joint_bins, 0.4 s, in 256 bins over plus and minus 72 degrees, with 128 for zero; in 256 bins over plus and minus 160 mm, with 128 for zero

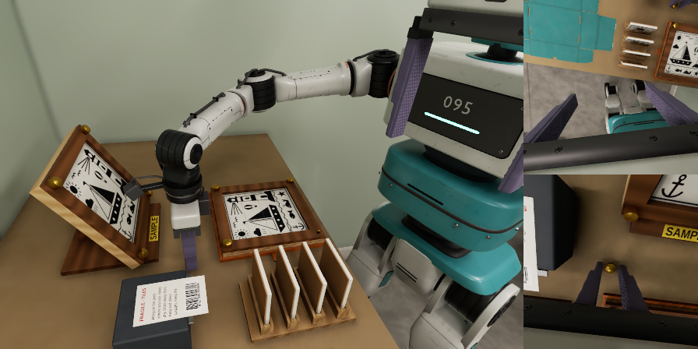R joints 81 28 -86 65 82 -87 55, 579 -201 885, 0 -1 -100, -30 -96 1, 30. L joints 144 27 -104 95 138 -98 65, 358 105 1237, 0 0 -100, 0 -100 0, 128. Torso joints 386. Base. Camera 708 259 1391, -46 -71 -53, -85 52 5

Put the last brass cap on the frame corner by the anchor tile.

127 128 128 127 127 129 128 60 128 128 128 128 128 128 128 255 128 128 128 128
